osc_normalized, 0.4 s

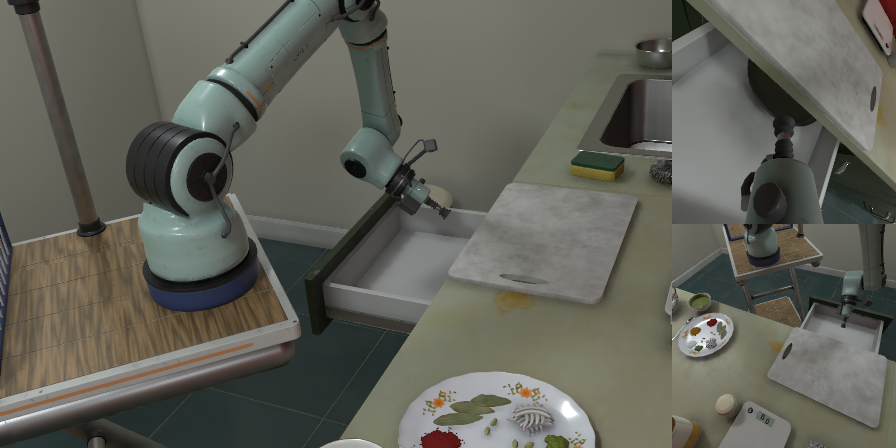R 755 143 146, 63 -49 -61, 0 -78 62, 40. Camera 203 -1128 883, 22 86 -47, 95 -30 -11

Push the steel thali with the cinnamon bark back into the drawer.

[-0.040, 0.039, 0.504, -0.029, -0.021, -0.005, -1.00]
